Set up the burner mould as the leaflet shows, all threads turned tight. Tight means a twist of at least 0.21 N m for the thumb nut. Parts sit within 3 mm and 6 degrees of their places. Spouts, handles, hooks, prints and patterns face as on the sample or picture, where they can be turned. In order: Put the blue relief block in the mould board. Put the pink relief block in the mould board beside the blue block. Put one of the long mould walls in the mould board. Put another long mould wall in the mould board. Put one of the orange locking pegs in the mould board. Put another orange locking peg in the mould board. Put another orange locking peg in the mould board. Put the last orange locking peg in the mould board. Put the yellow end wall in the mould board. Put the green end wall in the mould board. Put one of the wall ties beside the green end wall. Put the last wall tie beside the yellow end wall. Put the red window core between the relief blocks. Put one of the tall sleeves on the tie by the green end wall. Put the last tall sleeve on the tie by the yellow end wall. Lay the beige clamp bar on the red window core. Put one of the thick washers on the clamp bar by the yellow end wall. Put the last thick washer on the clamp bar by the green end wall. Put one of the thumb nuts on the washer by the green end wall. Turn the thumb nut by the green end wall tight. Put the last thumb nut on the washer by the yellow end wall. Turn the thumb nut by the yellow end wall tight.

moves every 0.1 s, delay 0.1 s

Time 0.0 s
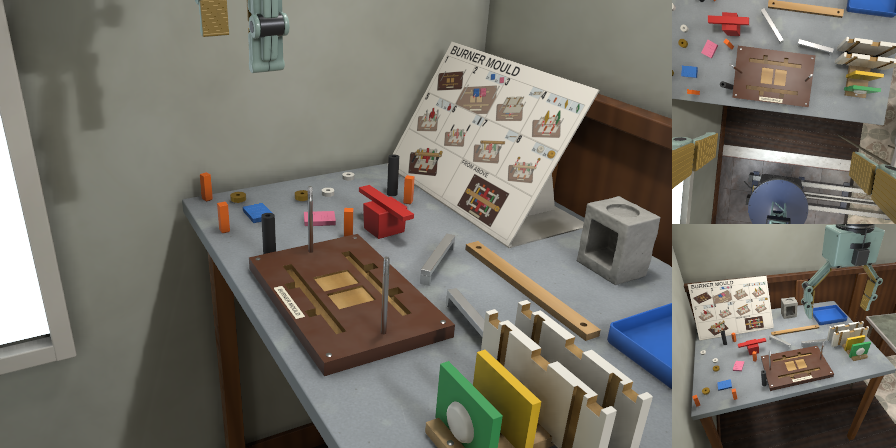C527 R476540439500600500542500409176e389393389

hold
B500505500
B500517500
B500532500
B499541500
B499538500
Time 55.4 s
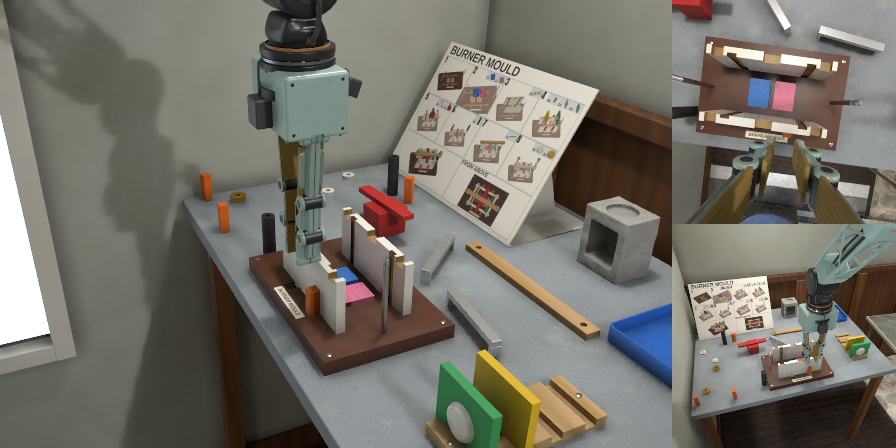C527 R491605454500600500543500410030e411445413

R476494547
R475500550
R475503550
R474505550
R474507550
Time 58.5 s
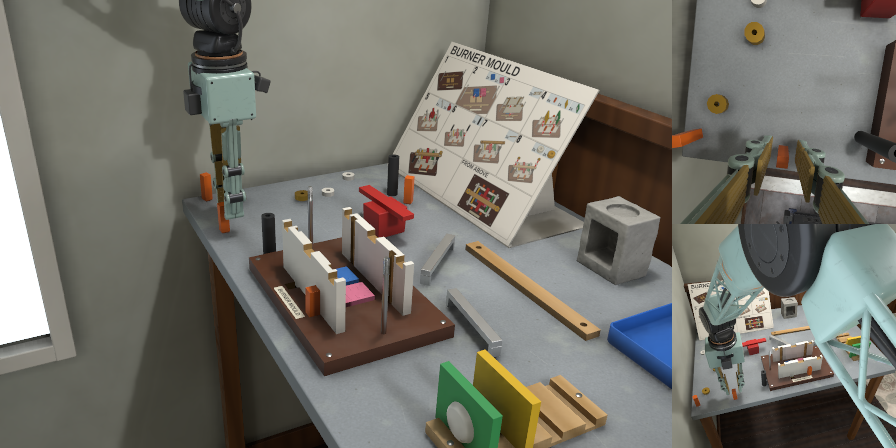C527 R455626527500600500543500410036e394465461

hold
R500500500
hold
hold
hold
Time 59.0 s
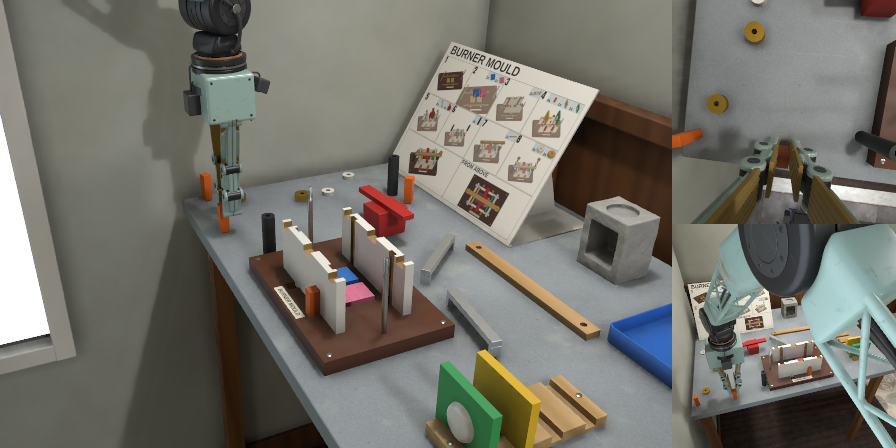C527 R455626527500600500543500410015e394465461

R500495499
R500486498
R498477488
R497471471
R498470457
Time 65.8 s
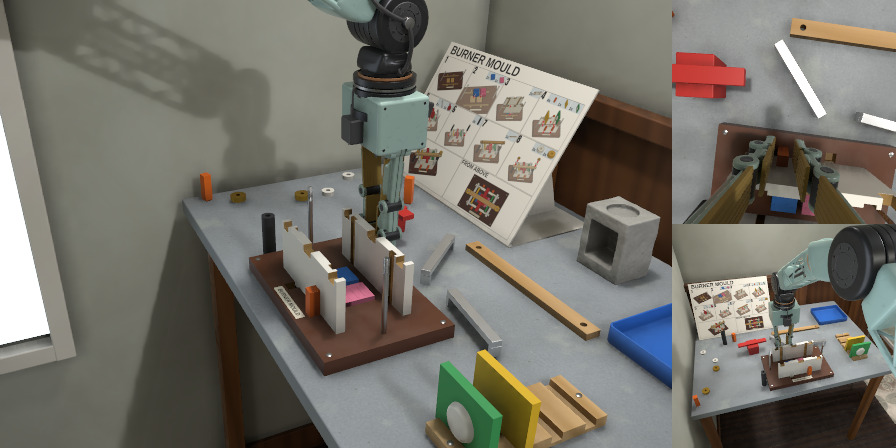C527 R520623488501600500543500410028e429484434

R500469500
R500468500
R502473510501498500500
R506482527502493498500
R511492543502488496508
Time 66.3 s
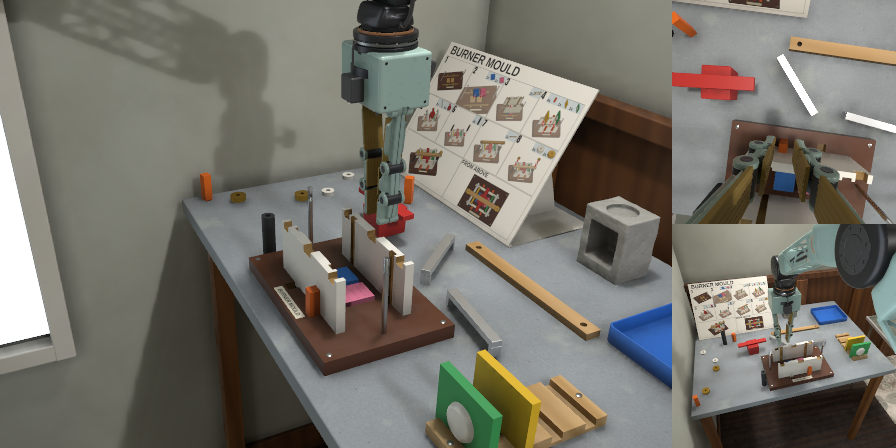C527 R520607489501600501544500410028e426477432

R512499551503486494500
R513502553505484493500
R513503552506483492500
R513504551507482492500
R512506550507483493500
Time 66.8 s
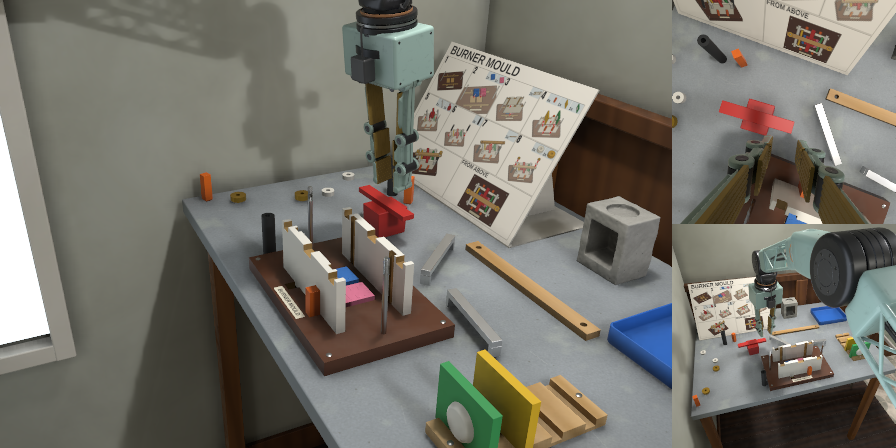C527 R526605513509599508565500424036e425487443

R513506550508483493500
R513508551509482494500
R513510551509483494500
R513513549509485495500
R511515543508487496500
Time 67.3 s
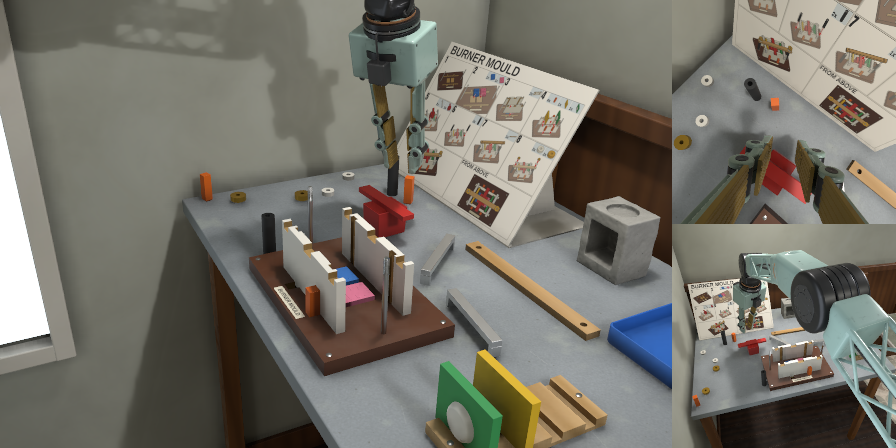C527 R533608539513597522585500448036e428505451

R510517534507490497500
R507516524506493498500
R505514513505496498500
R503509506
R502502502502499499500
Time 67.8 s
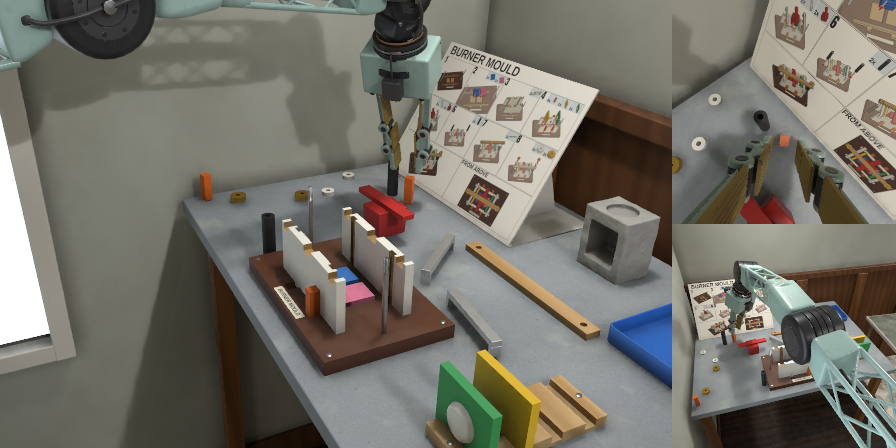C527 R536615554513594532593500462036e431529456

hold
hold
hold
R500506500500499500500
R500513500500498500500
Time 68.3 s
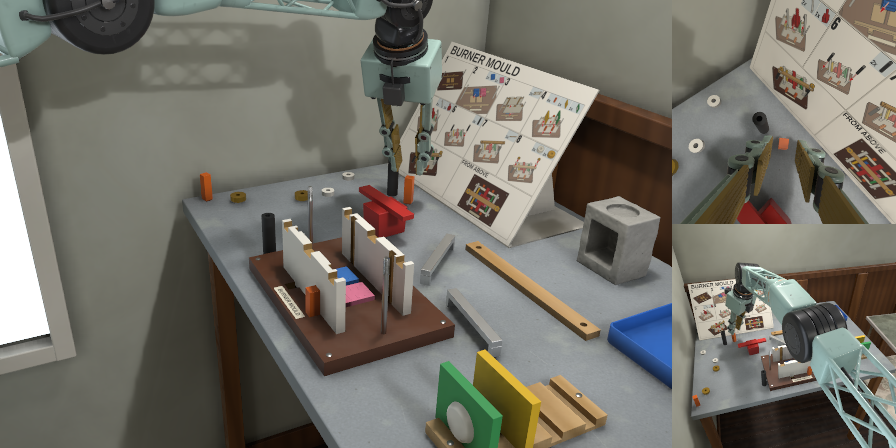C527 R537616554513593533593500463036e431528455

R500519500
R500518500
R500516500
R501514500
R500510500
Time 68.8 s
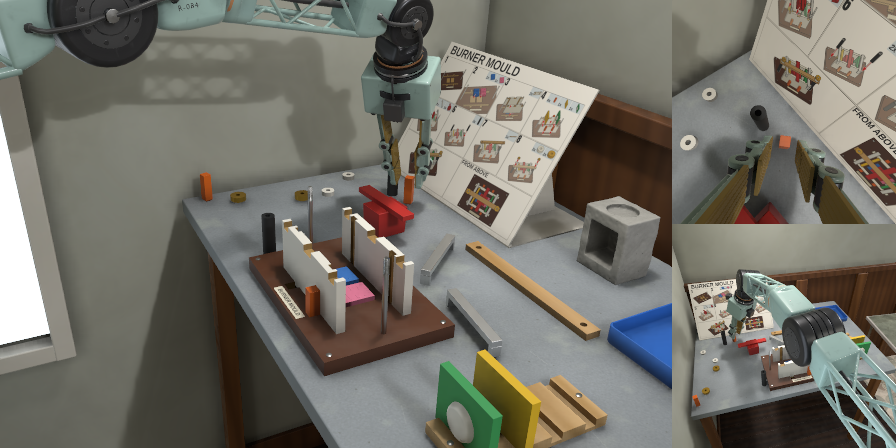C527 R537624554513593534594500465036e432532455

R500505500
hold
hold
hold
R500501500500500500464
hold
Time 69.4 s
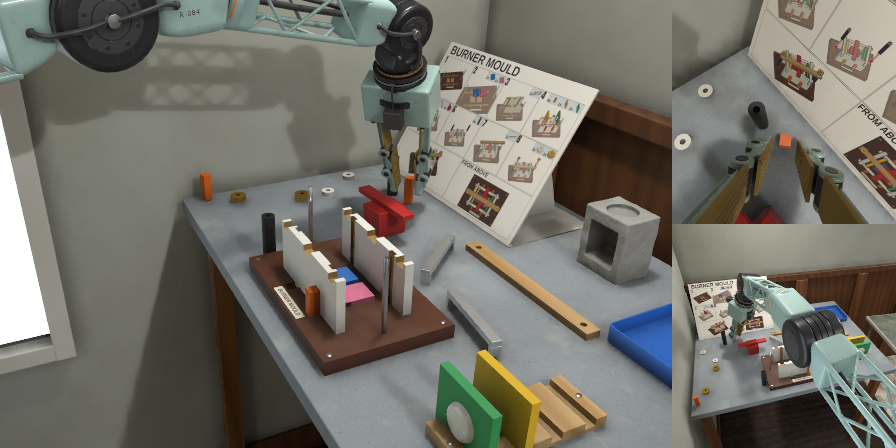C527 R537626554513593534594500465036e432533456

hold
hold
hold
hold
R500494499
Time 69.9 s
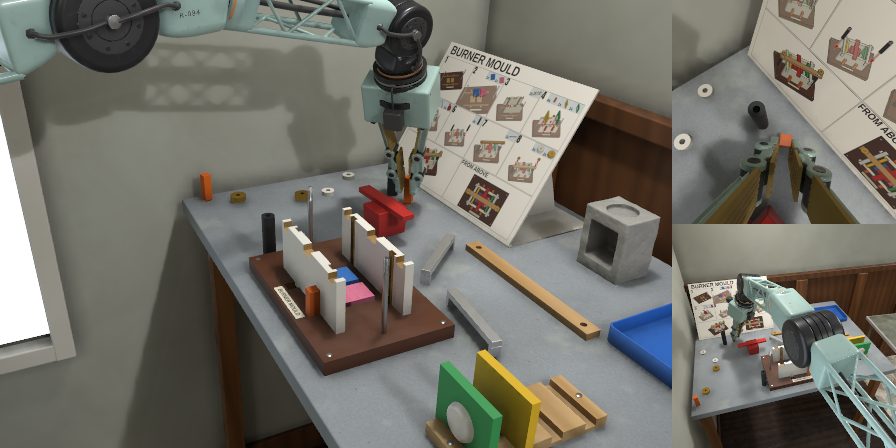C527 R537627554513593534594500465015e432533456

R500485499
R497477495500501500500
R493476489500503500500
R489476483500504500500
R488476481499504500500
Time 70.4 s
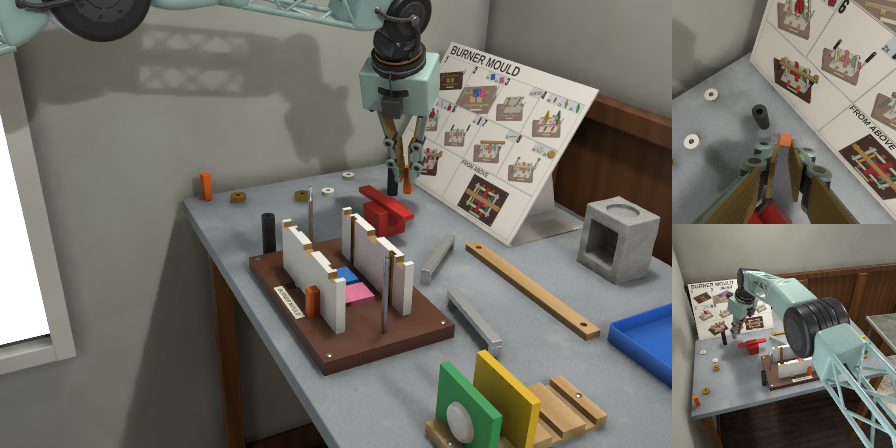C527 R535620552513593534593500463015e431520454

R485478477499504501500
R481478472498505501500
R478477467499506501500
R475478464498507502500
R473479460498507502500
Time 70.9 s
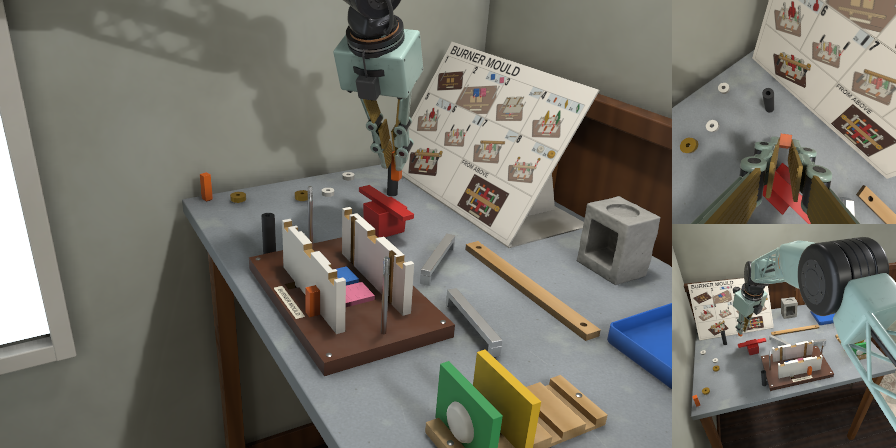C527 R527608539518592534589499454015e423486446

R471479457498508502500
R470479455498509502500
R470481454497510503500
R470482454497510503500
R470482454497510503500
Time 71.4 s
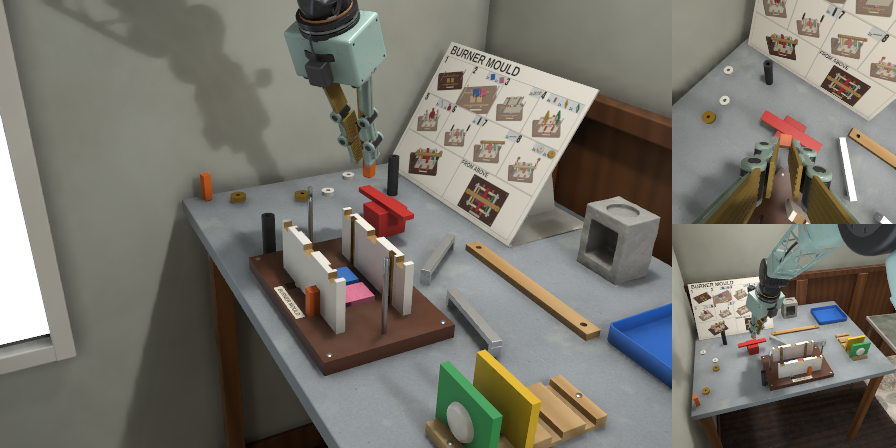C527 R512597516523592531581500441015e410456433

R470484455498510502500
R470484454498510502500
R470486454498510502500
R470488453498510503500
R470491453498510503500
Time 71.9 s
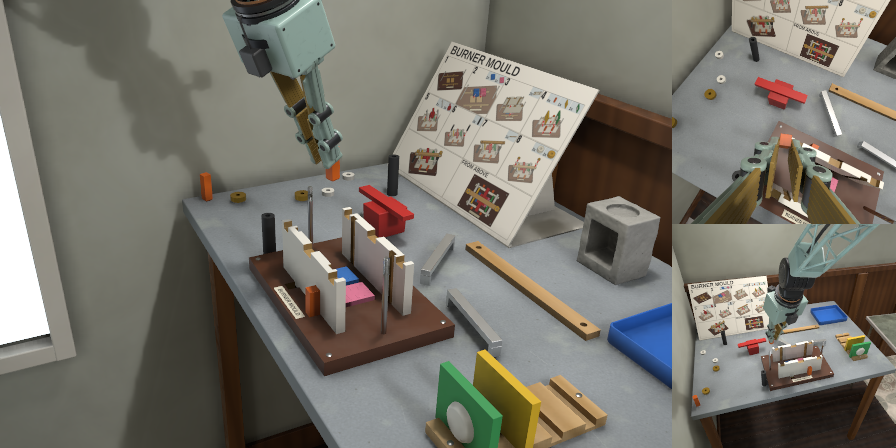C527 R496588492528592527568500427015e396435420

R470498452498510502500
R471508456498510502500
R481528470497509502500
R491545485497509502500
R499557497498508502500
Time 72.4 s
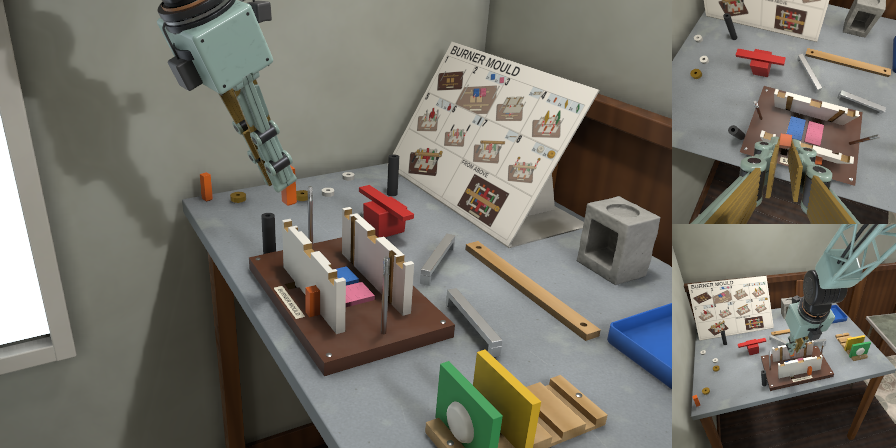C527 R481590469532592522555501416015e387424411

R500554500499507501500
R501543501500505499500
R501535501500504499500
R500523500500503500500
R500514500
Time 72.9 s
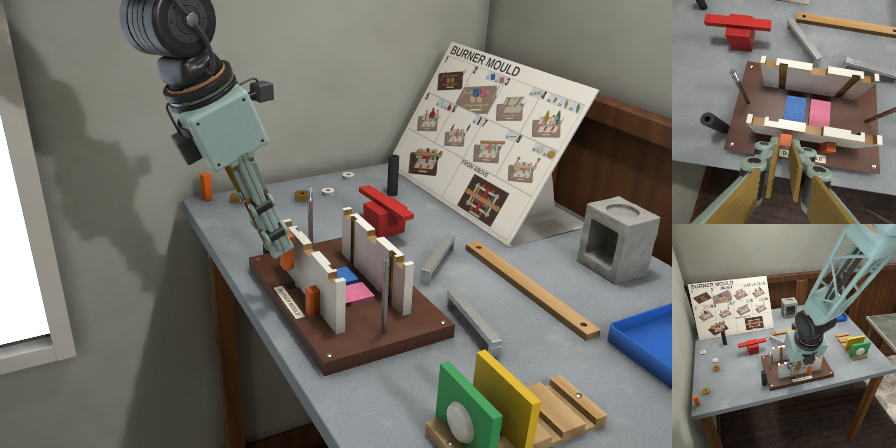C527 R481615469532593516545500410015e398437420

R500506500
hold
hold
R501502501
R503504502
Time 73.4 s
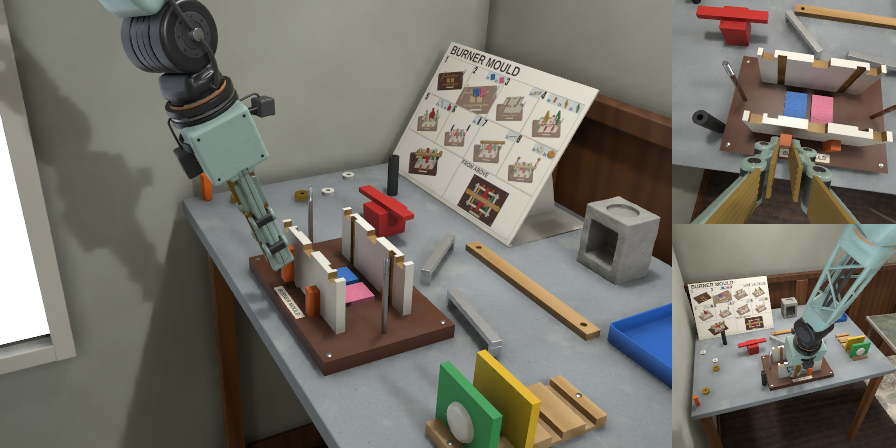C527 R481618469532593516544500410015e400439422

R504505502
R503505501499500500500
R502506501
R501507501
R500507500
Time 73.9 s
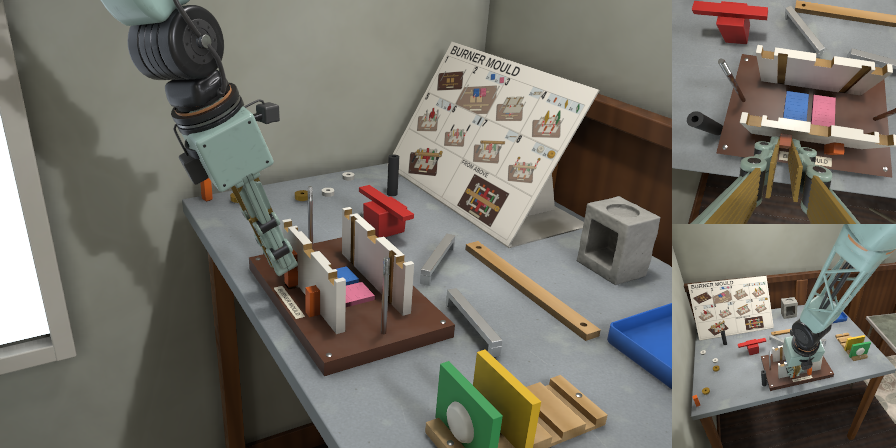C527 R482621470532594515543499410015e402442423

R500507500
R500509500
R500510500500501500500
R499508500
R499507499
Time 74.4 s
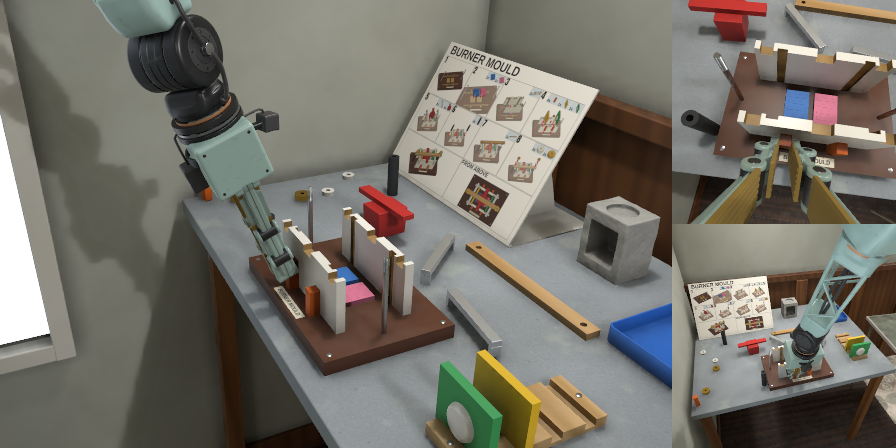C527 R482624470533593515543500410015e404444424

hold
hold
hold
R499507500
R499509500
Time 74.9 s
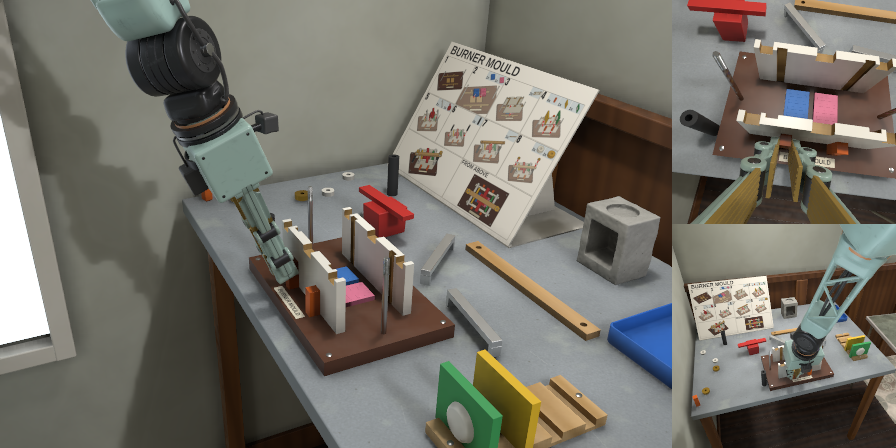C527 R482624470533593516543500410015e404444424

R499511500
R500513500
R500511500
hold
hold
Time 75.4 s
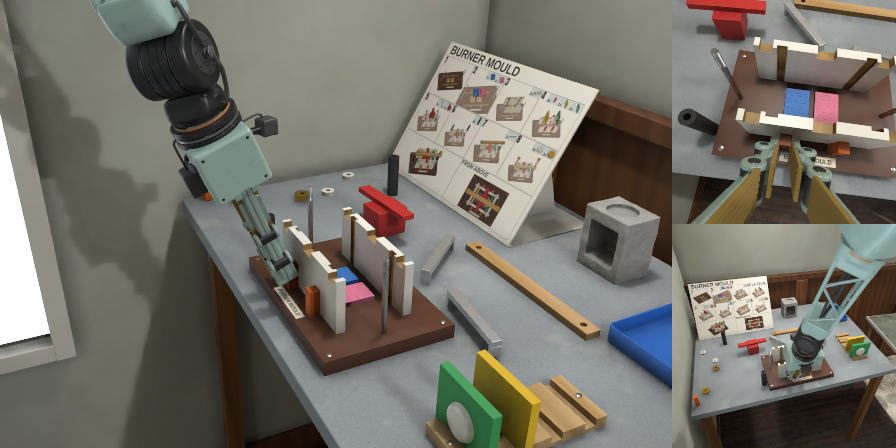C527 R482625470534593516543500410015e404445425

R500507500
R500504500
R500502500
R499500500
R499499500
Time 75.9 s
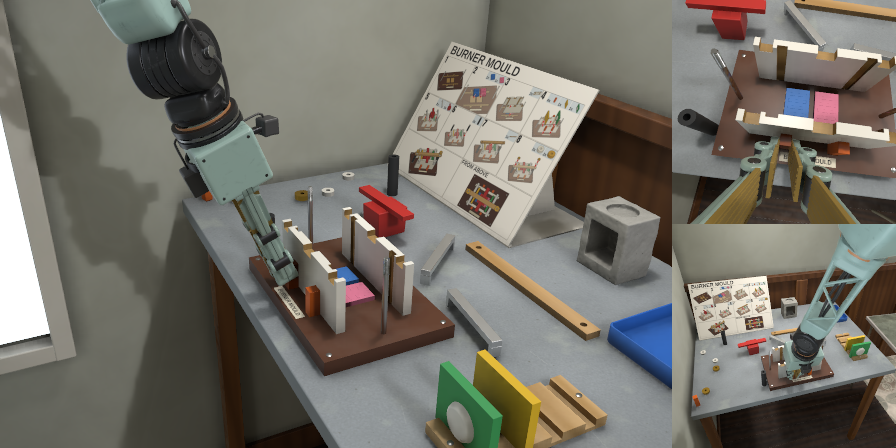C527 R482625470533593515543500410015e404445425

hold
hold
R500499499500499500510
R500499499500499500509
hold
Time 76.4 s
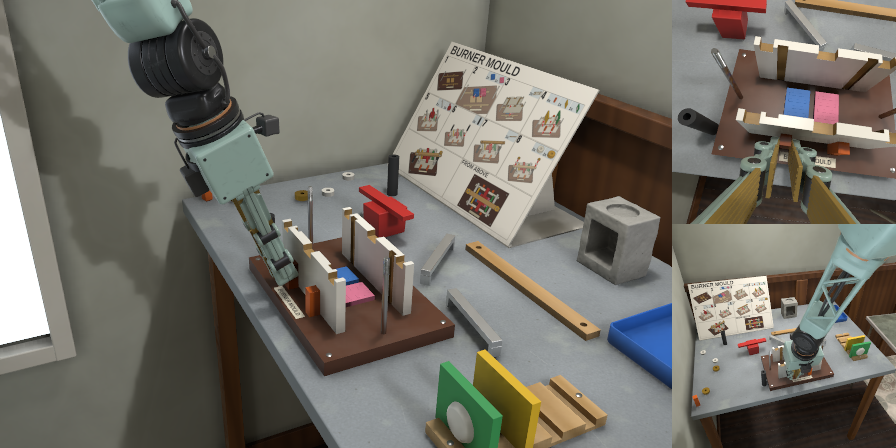C527 R482625470533593515543499410017e404445425

R499500500
R500499500
R500492500
R500484500
R499475500
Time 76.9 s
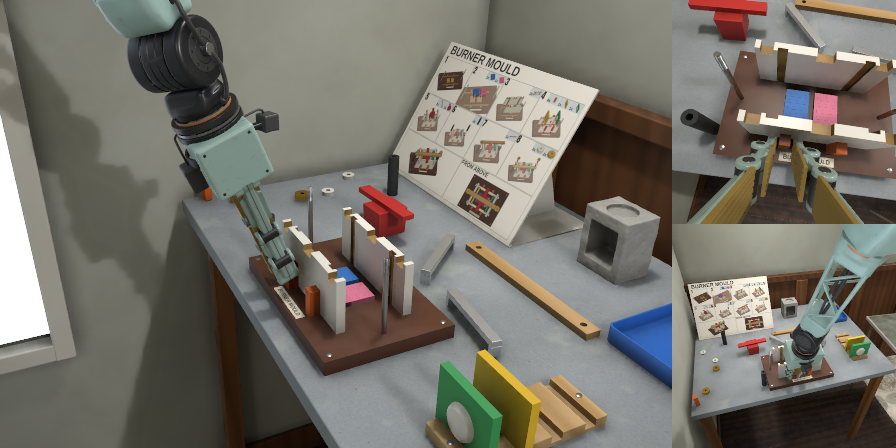C527 R482623469533593515544499410024e403444424

R500470501
R500468501500501501500
R499470504500502501512
R491475518499507503500
R483481534497512506500
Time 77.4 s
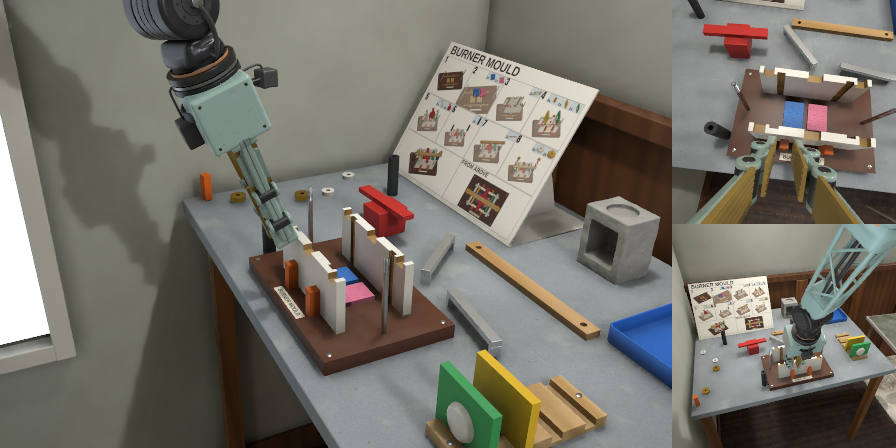C527 R481608471532593515541500409024e396435420

R479490544496516508500
R479496544497517508500
R480500542498517508500
R481501540499517508500
R482503539500517508500
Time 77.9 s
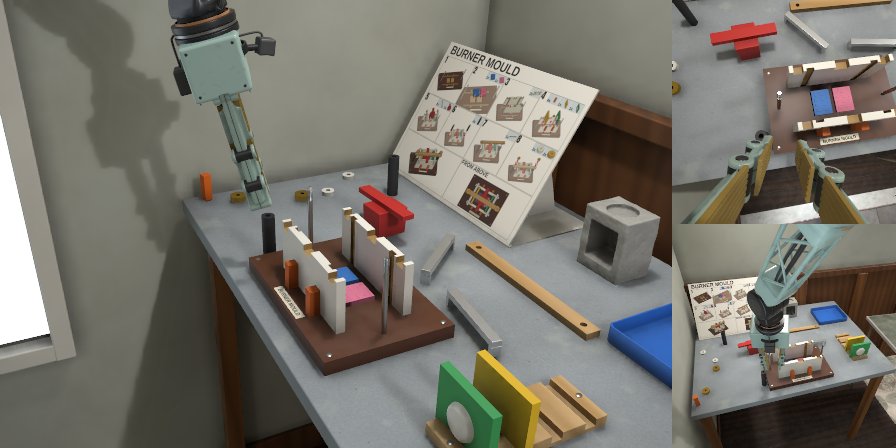C527 R471603492522598502513499401036e389437433

R482503538501517508500
R482503537501517509500
R483503536502516509500
R483504535503516509500
R483504535503517508500
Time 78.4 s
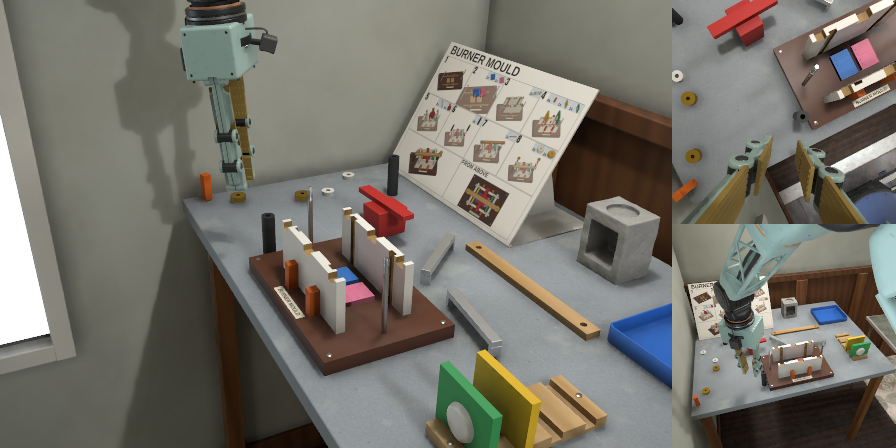C527 R462605512507600497482499402036e390447446

R483505535503517508500
R483505536504517508500
R483505536505517508500
R483505537506517508500
R482507538506517508500
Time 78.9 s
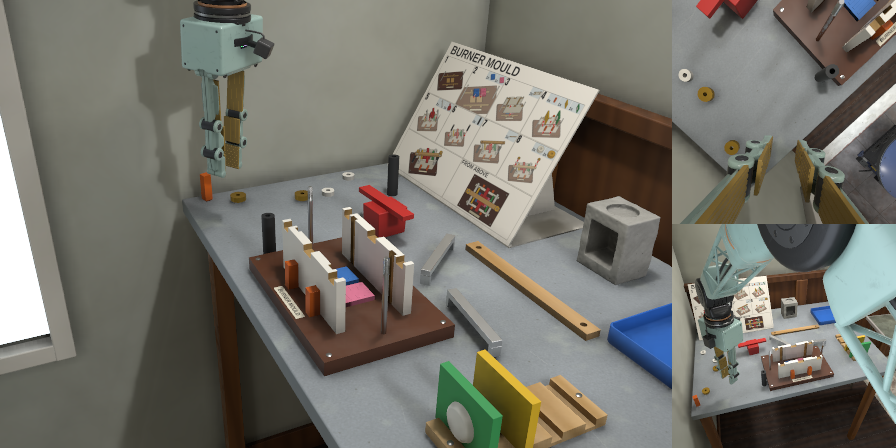C527 R453607531493600502453499412036e391457455

R481508540506517507500
R481510541507516506500
R482512539507514505500
R486513532506512504500
R489514525505509504500
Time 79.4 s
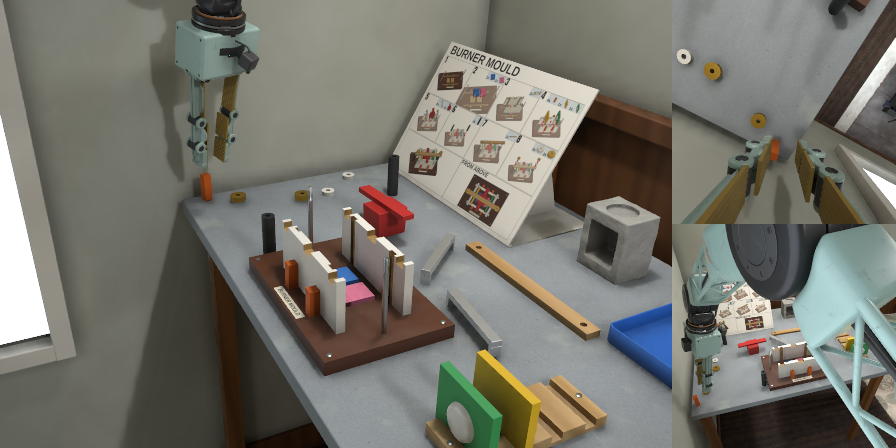C527 R443611551485598513430499428036e391465463

R494513515504506503500
R498510507504504501500
hold
hold
hold
